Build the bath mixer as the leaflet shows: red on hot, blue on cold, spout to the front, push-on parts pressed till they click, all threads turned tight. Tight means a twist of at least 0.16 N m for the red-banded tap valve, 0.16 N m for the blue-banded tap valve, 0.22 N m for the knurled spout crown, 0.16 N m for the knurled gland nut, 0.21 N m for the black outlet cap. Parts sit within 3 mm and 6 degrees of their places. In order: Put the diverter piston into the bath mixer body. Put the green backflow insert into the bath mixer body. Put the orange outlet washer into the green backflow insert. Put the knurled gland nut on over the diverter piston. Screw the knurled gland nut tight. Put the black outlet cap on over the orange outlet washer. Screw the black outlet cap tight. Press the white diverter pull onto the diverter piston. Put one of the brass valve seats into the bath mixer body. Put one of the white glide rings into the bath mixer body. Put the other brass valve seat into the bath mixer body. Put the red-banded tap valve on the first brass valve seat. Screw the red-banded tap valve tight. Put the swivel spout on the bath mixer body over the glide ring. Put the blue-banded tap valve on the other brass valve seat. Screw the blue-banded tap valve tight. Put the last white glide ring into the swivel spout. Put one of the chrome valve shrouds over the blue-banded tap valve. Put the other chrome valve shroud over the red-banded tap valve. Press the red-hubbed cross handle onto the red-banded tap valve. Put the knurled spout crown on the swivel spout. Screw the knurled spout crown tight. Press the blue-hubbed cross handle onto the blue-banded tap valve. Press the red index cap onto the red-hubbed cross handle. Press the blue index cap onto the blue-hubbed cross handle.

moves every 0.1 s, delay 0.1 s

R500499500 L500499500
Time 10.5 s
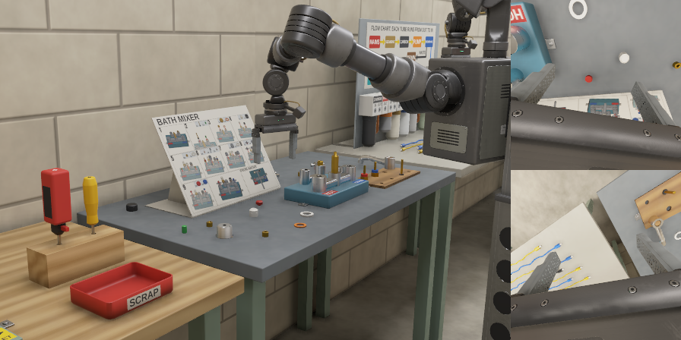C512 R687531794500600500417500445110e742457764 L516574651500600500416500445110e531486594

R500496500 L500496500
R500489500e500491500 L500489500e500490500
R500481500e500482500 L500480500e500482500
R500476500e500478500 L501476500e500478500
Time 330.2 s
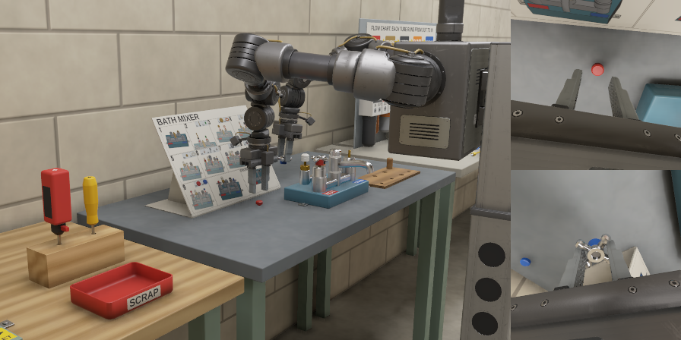C512 R529592740489599494557501418031e591501754 L505601667500600501573500569039e498502613

R528479482499482499500
R528480481500482499500
R528481481500482500500
R528482481499482500500e515482505
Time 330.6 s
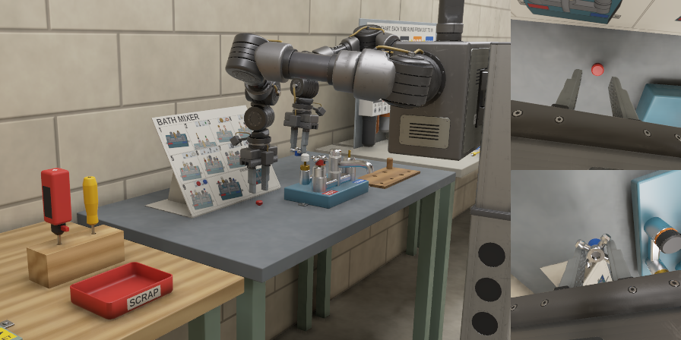C512 R542582731492599491579501439031e601491759 L505601667500600501573500569039e498502613

R529483481499482499500
R530484481500482499500
R530484481500482500500
R530485481500482500500
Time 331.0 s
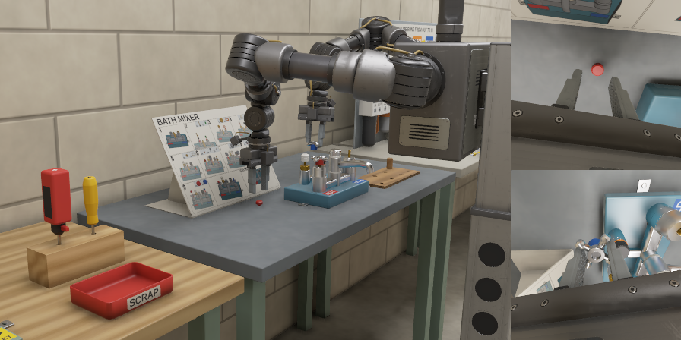C512 R553577724494599489591501459031e606486760 L505601667500600501573500569039e498502613

R529485481500482499500
R530487481500482499500
R530488480500482499500e508487500
R530489480499483500500e508487499
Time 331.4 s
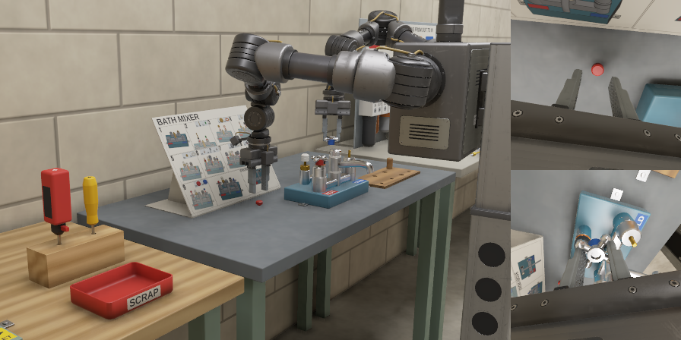C512 R568570714498599488599501489031e611479761 L505601667500600501573500569039e498502613

R529493482499484500500
R525498484500485499500
R514505490500491499500
R504510496
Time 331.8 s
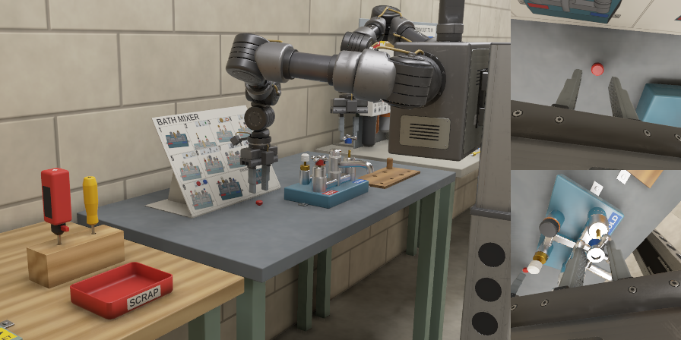C512 R578569707501599488600500509031e612477761 L505601667500600501573500569039e498502613

R500508500
hold
hold
hold
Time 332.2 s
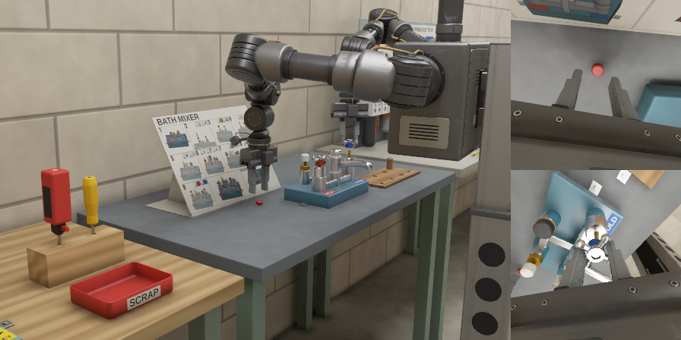C512 R578572707501599488600500509031e611479761 L505601667500600501573500569039e498502613

hold
R500499500500506500500
R500500500500513500500
R501500500500516500500
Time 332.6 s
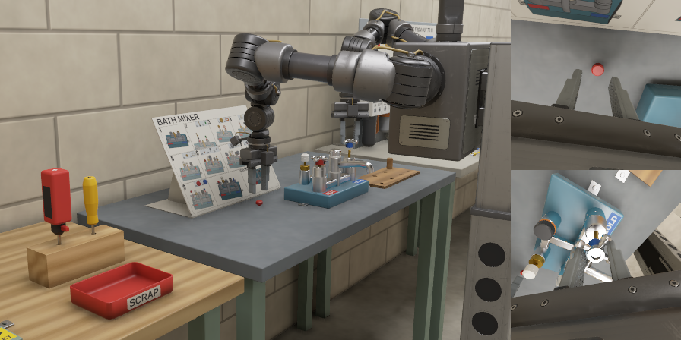C512 R578572707500599488600500503031e611479761 L505601667500600501573500569039e498502613

R501499500500516500500
R501499500500516500500
R501500500500515500500e501497499
R501502500500509500500
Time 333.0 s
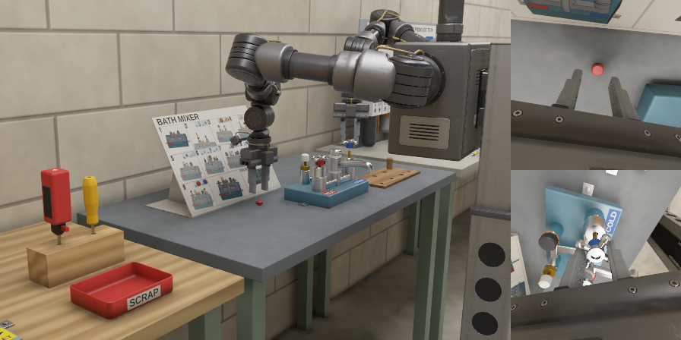C512 R578573707497599488598500478031e612480762 L505601667500600501573500569039e498502613

R500503500
R500503500
R500503500
R500502500
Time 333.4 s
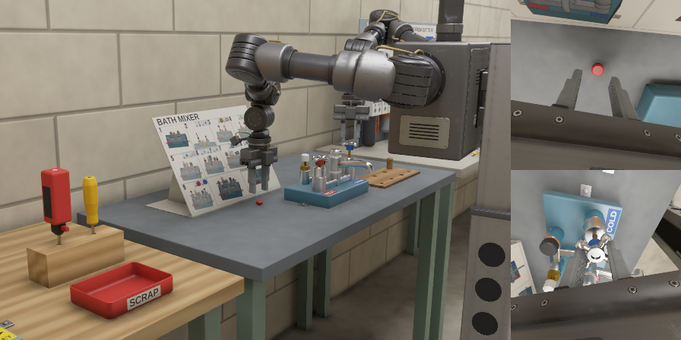C512 R578574707497599488596500473031e612480762 L505601667500600501572500569039e498502613

R500503500
R500506500
R500499500
hold
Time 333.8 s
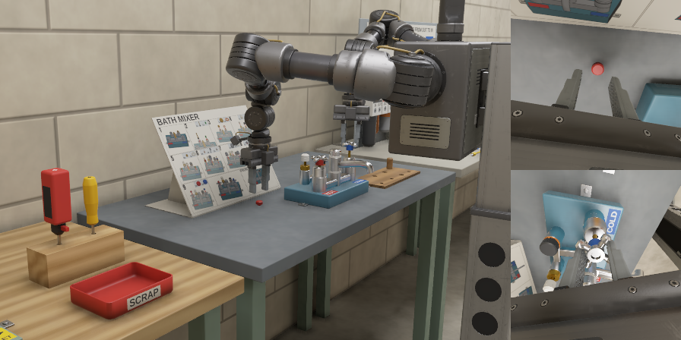C512 R578574707496599489596500473031e612481762 L505601667499600501573500569039e498502613

hold
hold
hold
hold
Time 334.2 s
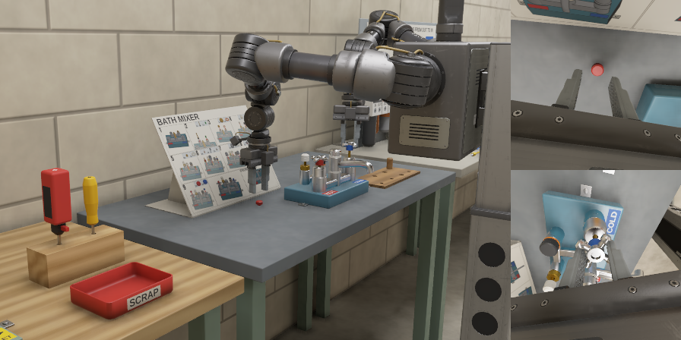C512 R578575708497599488596500473031e612481762 L505601667500600501573500569039e498502613

hold
R500500499
R500501499
R500504499
R500506499
R500499500500500500500
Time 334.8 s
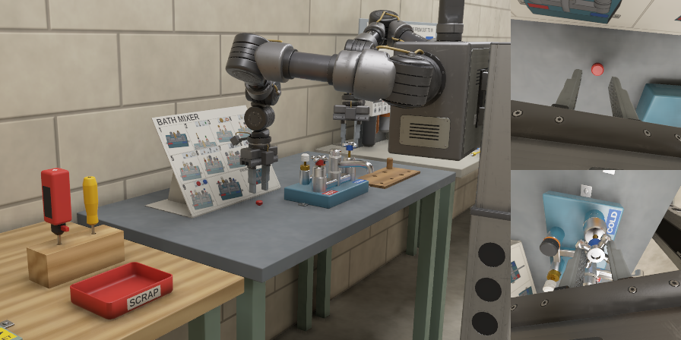C512 R578575708497599489596500473031e611481762 L505601667500600501573500569039e498502613

hold
hold
hold
hold
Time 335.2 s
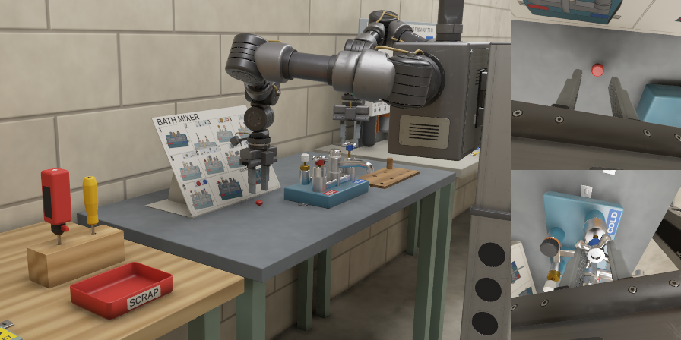C512 R578575708497599489596500473031e611481762 L505601667500600501572500569039e498502613

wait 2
R500500499
hold
R500501499
hold
R500502499
R500502499499500499500
